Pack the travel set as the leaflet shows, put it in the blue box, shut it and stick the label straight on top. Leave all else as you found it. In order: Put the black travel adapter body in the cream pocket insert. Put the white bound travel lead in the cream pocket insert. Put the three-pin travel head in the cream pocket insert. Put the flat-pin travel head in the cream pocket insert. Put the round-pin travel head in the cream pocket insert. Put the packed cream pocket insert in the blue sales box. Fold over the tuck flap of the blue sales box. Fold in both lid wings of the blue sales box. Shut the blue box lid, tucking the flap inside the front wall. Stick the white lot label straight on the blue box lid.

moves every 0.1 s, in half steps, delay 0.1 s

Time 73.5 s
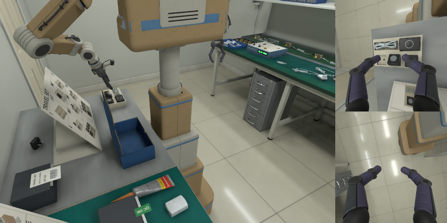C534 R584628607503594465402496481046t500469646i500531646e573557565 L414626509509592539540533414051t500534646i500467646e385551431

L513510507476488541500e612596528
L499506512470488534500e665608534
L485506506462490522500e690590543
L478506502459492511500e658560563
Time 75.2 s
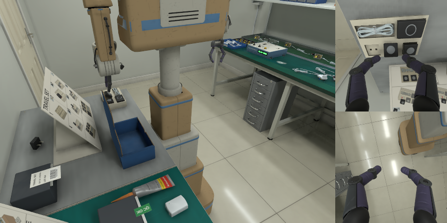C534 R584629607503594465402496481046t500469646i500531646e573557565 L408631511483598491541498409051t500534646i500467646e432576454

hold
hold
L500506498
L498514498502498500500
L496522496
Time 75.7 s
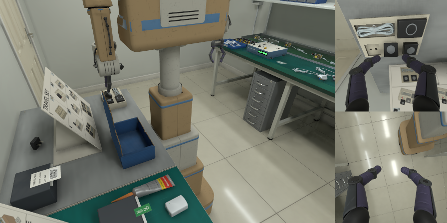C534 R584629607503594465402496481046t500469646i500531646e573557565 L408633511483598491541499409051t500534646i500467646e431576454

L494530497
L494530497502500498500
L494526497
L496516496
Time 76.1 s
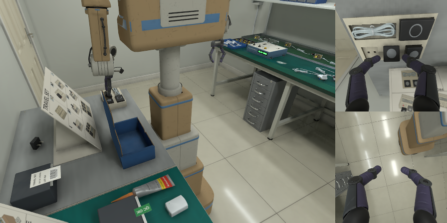C534 R584629607503594465402496481046t500469646i500531646e573557565 L407639511484598491542499409051t500534646i500467646e425575453

L498510496
L500504496
hold
hold
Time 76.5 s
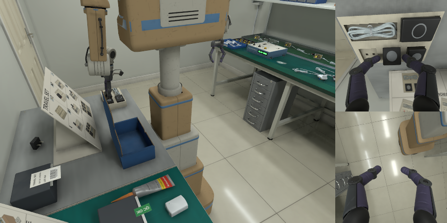C534 R584629607503594465402496481046t500469646i500531646e573557565 L407641511484598492542499409051t500534646i500467646e424575452

hold
Lt500495500i500504500
hold
hold
Lt500495500i500504500
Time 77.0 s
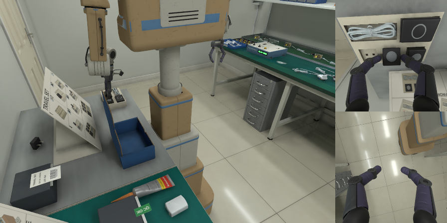C534 R584629607503594465402496481046t500469646i500531646e573557565 L407641511484598492542499409043t500530646i500470646e424575452

Lt500495500i500504500
Lt500501500i500504500
Lt500499500i500501500
Lt500495499i500507499
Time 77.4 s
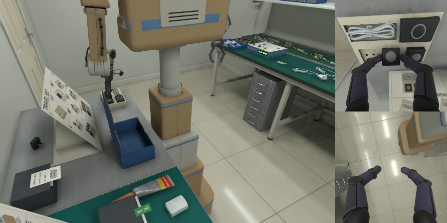C534 R584629607503594465402496481046t500469646i500531646e573557565 L407641511484598492542499409040t500529646i500472646e424575452

Lt500489497i500512497
Lt500487497i500515496
hold
Lt500488497i500516496
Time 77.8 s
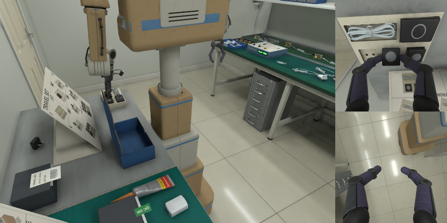C534 R584629607503594465402496481046t500469646i500531646e573557565 L407641511484598492542499409037t500526646i500473646e424575452

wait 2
L498488498502500500500
L500478498504498502500
L504474496510498503500
L506476495519496504500
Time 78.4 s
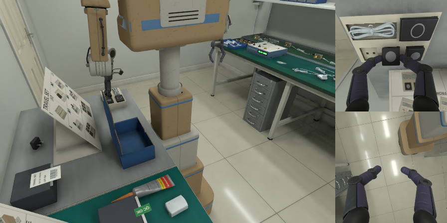C534 R584629607503594465402496481046t500469646i500531646e573557565 L407638511484598494543502410037t500526646i500473646e426575450

L505478493529494505500
L508480495537494506500
L508486497540496500500
L506496495541500491500
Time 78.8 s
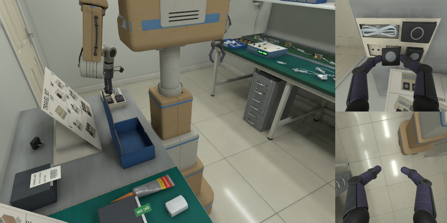C534 R584629607503594465402496481046t500469646i500531646e573557565 L408634511480597515546523414037t500526646i500473646e409568436

L498502496538504482500e383424459
L488500497531508472500
L482498500520512462500e450456483
L478500498507516455500e443460514
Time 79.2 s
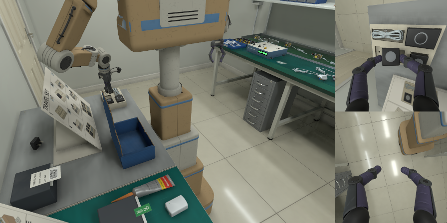C534 R583628607503594465402496481046t500469646i500531646e573557565 L408634512495592538548536420037t500526646i500473646e391556430

L477504495495518452500
L479506492485518453500
L483508490481514460500
L487506489482512466500
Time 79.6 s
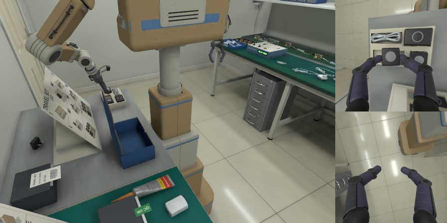C534 R583628607503594465402496481046t500469646i500531646e573557565 L404635511529590532546516413037t500526646i500473646e382552439

L493504493487508475500
L497502494490506483500
hold
hold
